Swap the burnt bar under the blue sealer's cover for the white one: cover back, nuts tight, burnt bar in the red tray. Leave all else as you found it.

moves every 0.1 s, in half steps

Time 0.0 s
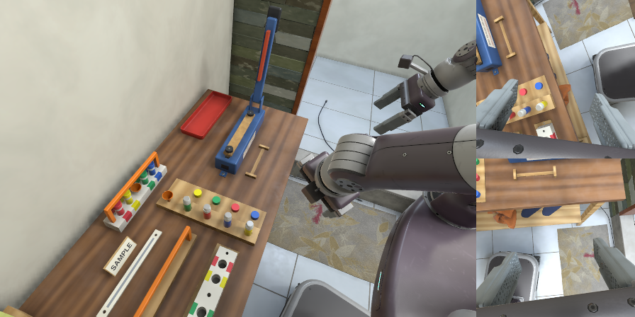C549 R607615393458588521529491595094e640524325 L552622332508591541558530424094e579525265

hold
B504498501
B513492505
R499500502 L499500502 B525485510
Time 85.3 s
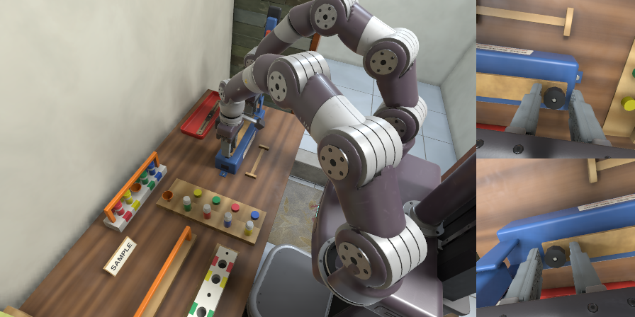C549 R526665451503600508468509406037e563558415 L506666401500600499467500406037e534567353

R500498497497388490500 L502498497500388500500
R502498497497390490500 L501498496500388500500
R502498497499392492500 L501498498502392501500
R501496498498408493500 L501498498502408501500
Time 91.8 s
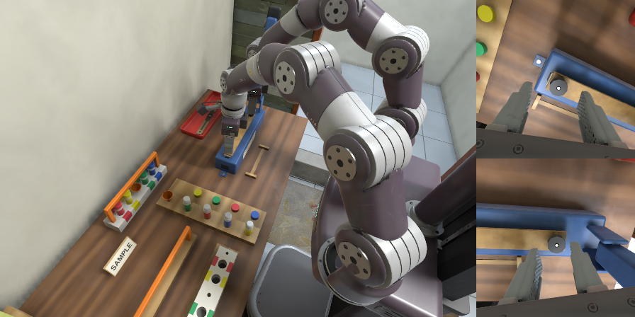C549 R527656449501600509511491599042e567554412 L507656400499600502512499599060e536561350

R538438461504500515500 L527438453514502508500
R553446452507500520500 L535448439519500511500
R558456451509500521500 L538456434521500513500
R551466458506500519500 L531466441519500511500
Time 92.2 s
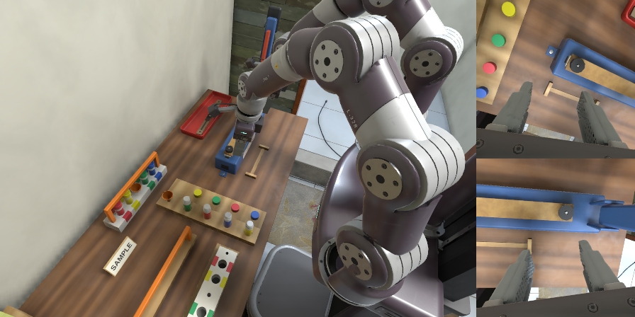C549 R538645440487598514513487598060e581540401 L514646387491598516513485598060e544545335

R540476469505498514500 L523476455514500508500
R523486482502498507500 L514486473508500503500
R510494493500500503500
L500498497500500500500
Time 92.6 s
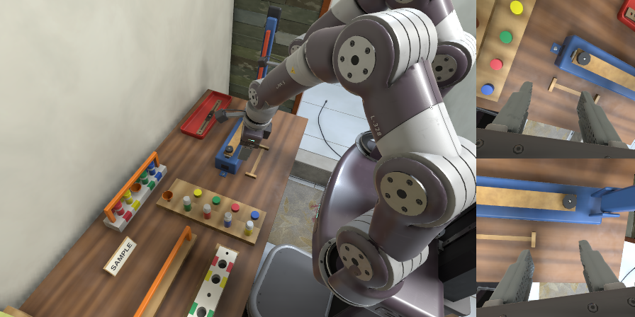C549 R542643437481597516513486598060e589536396 L517643383488597521513480597060e548539327

hold
hold
hold
hold
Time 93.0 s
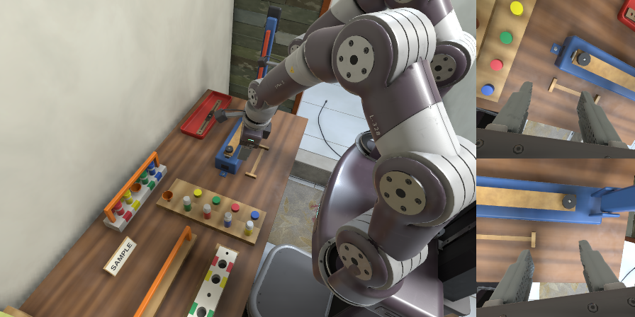C549 R542643437481597516513486598060e589536396 L516643383488597521513480597060e548539327

hold
hold
hold
hold
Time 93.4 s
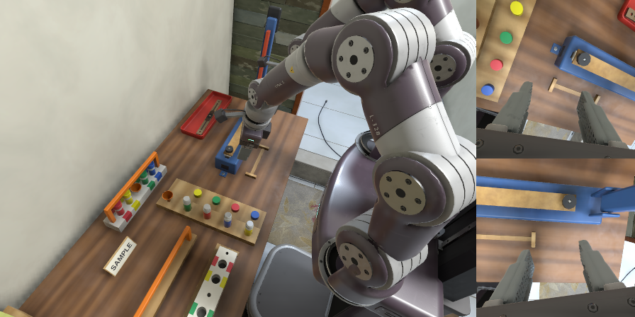C549 R542643437481597516513486598060e589536396 L516643383488597521513481597060e548540327

done
